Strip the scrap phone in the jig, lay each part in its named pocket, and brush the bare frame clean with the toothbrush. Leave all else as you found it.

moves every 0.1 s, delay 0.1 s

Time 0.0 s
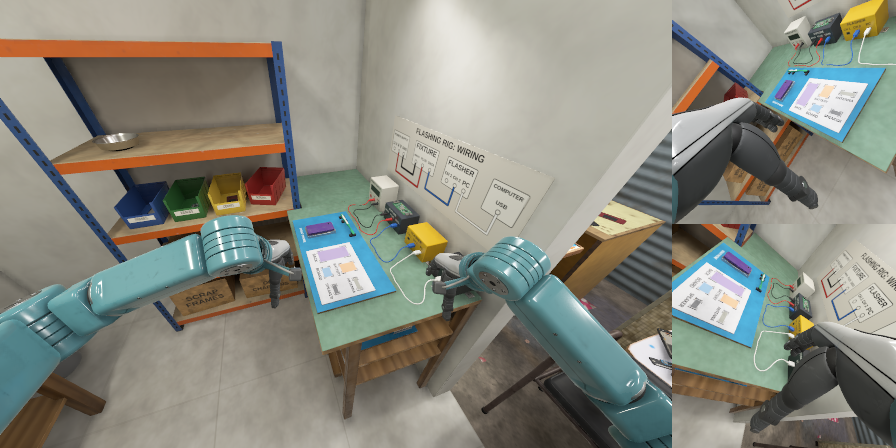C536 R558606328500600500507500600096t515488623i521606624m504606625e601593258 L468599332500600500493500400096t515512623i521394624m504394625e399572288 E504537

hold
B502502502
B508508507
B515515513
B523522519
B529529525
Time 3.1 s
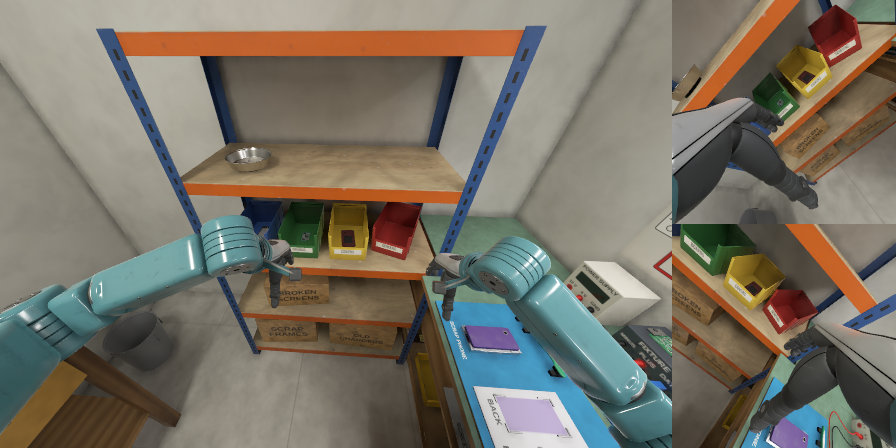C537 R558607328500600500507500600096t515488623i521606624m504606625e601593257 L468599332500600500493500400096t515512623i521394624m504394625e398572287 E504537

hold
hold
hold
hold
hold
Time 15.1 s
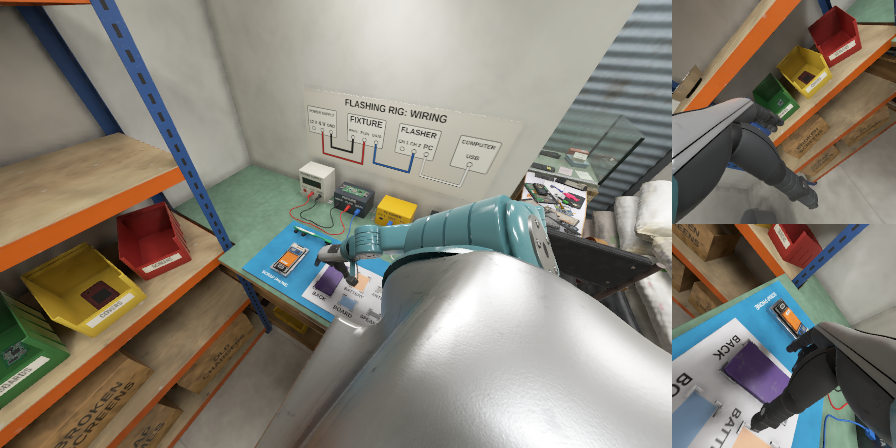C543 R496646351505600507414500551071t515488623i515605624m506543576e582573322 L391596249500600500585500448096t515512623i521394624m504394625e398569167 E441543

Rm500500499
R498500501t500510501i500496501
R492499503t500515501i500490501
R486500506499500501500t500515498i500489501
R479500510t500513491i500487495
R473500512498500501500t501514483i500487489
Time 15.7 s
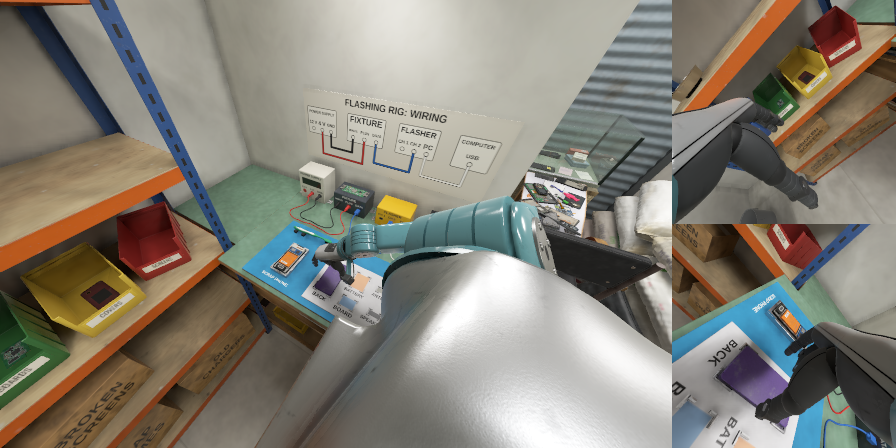C543 R493646352504600507414500551053t515502624i515596625m506544574e579574324 L391596249500600500585500448096t515512623i521394624m504394625e398569167 E441543

R470499513498500501500i501487483
R469499514498500501500t500505499i500495497
R469500514498500501500t499498501i500501499
R468500514498501502500t500500499i500500499
R468500513t500506496i501492496m500500498
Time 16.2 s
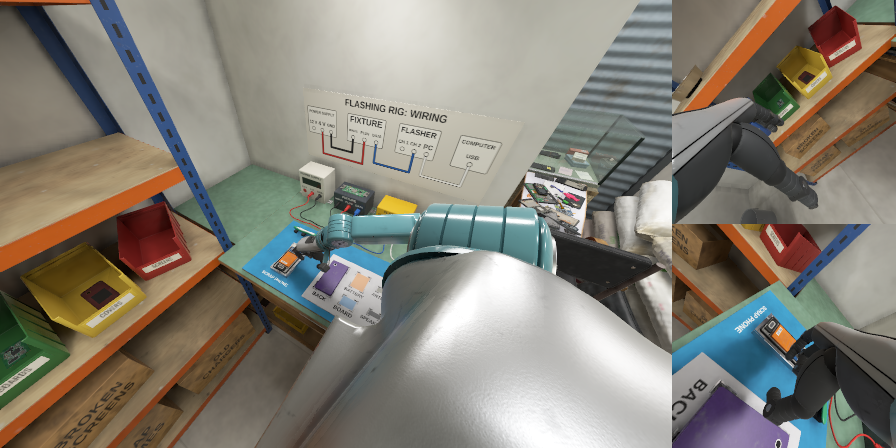C543 R477646359503600504414501551032t516515612i515581615m506544574e566580331 L391596249500600500585500448096t515512623i521394624m504394625e398569167 E441543

R470500513499500501500t501513496i502486496m500500497
R472500512498500501500t500498499i500501498m500500501
R475502511t500498500i500501497m500500501
R481506509499500501500t500496498i499504497m500500502
R487509505t500497499i500503498
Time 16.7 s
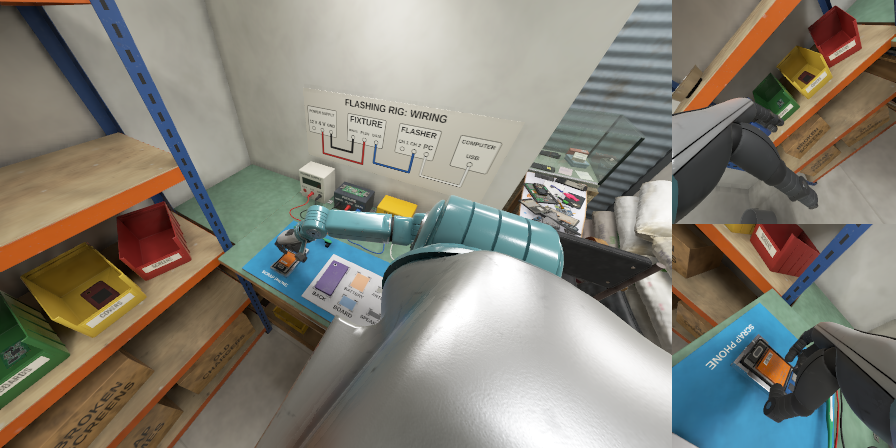C543 R462646366501600500414501552026t516518608i516576609m506543574e551587334 L391596249500600500585500448096t515512623i521394624m504394625e398569167 E441543

R493509503
R498508501
hold
R500502500
hold
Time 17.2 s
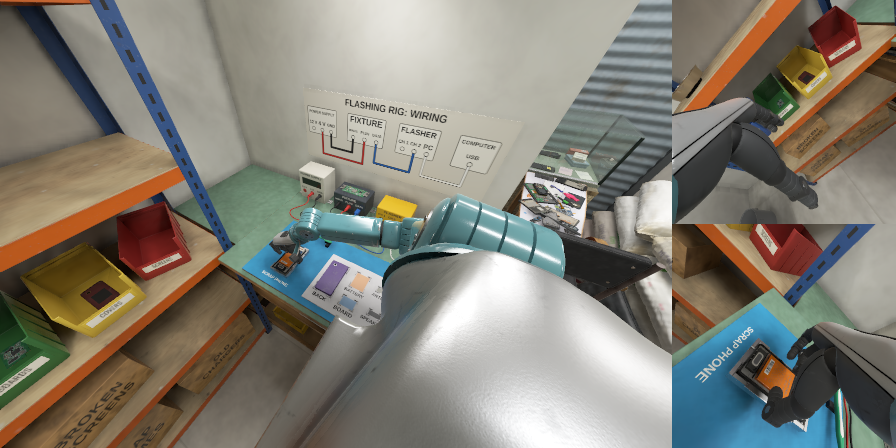C543 R458650367500600500414500551030t516516607i516578607m506543574e547589333 L391596249500600500585500448096t515512623i521394624m504394625e398569167 E441543

R500500500
R501502500i500499500
R501507500t500505500i500495499m500500499
R500510500t500501500i500499500m499500500
R500507500t500506499i500494499m500500498
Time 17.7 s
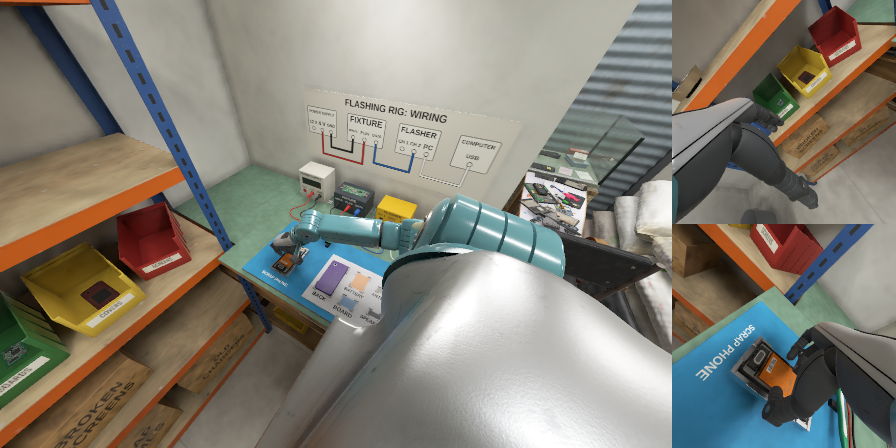C543 R458653367500600500414500551026t516518607i516575607m506543574e546590332 L391596249500600500585500448096t515512623i521394624m504394625e398569167 E441543

R500503500t500499499i500501500m500500501
Rm500500501
R500502500
Rt500498500i499502501
Rt500498500i499502501
hold
Rt500498500i499503501
Rt500504500i500497501
Ri501496501
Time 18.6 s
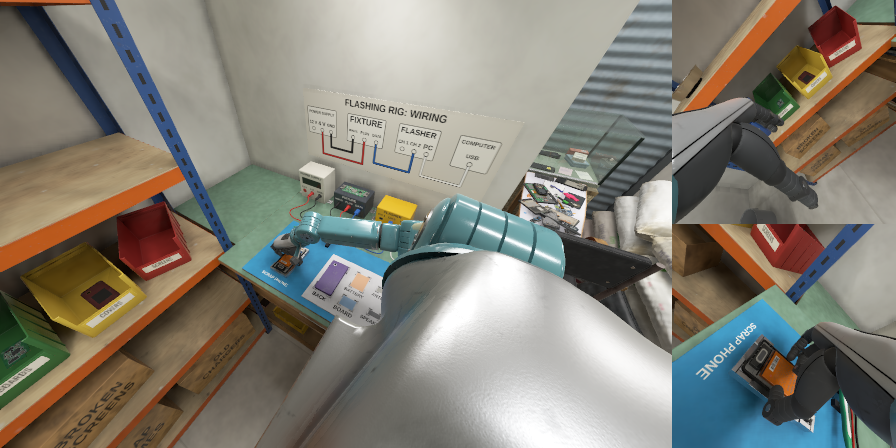C543 R458653368500600500414500551027t516517606i516576607m506543574e546591332 L391596249500600500585500448096t515512623i521394624m504394625e398569167 E441543

Rt501505500
Rt501502500i500498500
Rt500500499m500500499
Rt500502499i500496499m500500497
hold
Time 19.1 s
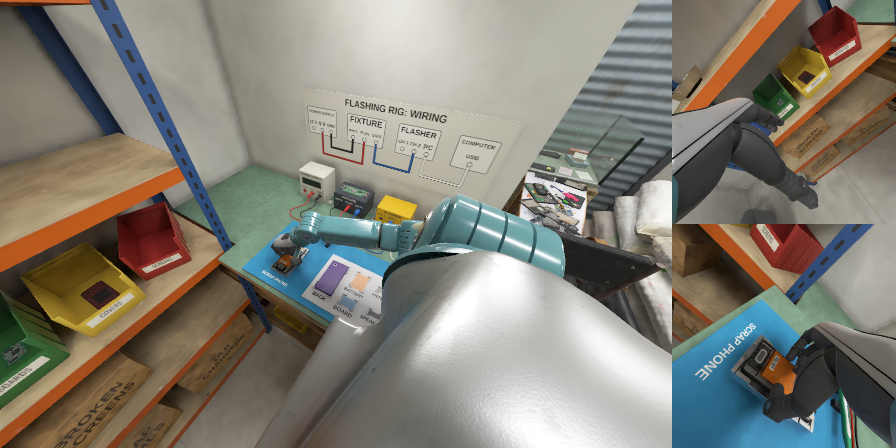C543 R458653368500600500414500551024t516520606i516574607m506544573e546591332 L391596249500600500585500448096t515512623i521394624m504394625e398569167 E441543

Rm500500497
Rm500500497
Rt500504499m500500497
Ri501495499m500500497
R501501499m500500497
hold
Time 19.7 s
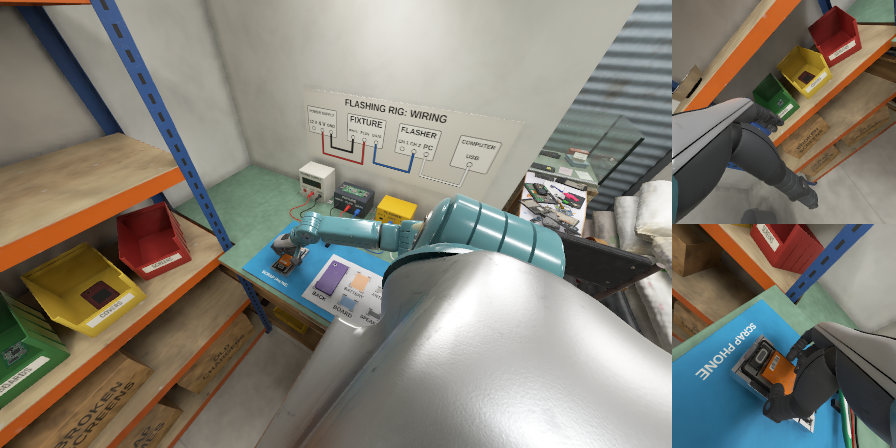C543 R458653368500600500414500551024t516520606i517574607m506544568e546591332 L391596249500600500585500448096t515512623i521394624m504394625e398569167 E441543

R501499500m500500497
R500497500
R500494500m500500497
R500491500
R504490499
